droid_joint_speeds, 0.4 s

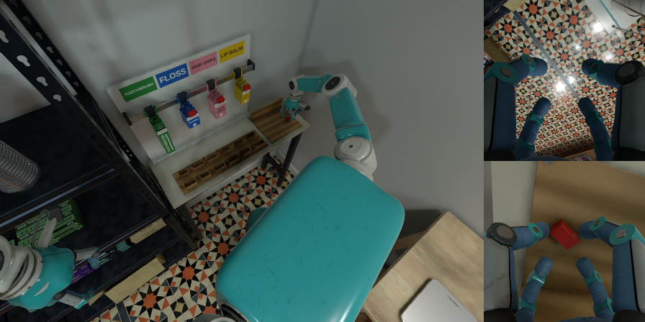R joints 61 71 -105 48 126 -55 -68, 429 -646 41, -2 1 -100, 69 72 -1, 42, tips 0 -28 123, 28 0 123, 0 27 123, -27 0 123. L joints 110 95 -64 114 -51 115 -37, 294 359 516, 1 0 -100, 0 -100 0, 48, tips 0 31 123, 30 0 124, 0 -30 124, -30 0 124. Torso joints 576. Base. Camera 61 186 976, 33 -39 -86, -75 -67 1

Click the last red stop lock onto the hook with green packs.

[-0.11, -0.13, 0.05, -0.19, 0.05, 0.01, 0.06, 0.67, 0.000, 0.000, 0.000, 0.000, 0.000, 0.000, 0.000, 0.000, 0.000, 0.000, 0.000, 0.000, 0.00, 0.00, 0.00, 0.00, 0.00, 0.00, 0.00, 0.62, 0.000, 0.000, 0.000, 0.000, 0.000, 0.000, 0.000, 0.000, 0.000, 0.000, 0.000, 0.000, 0.000, 0.000, 0.000, 0.000]
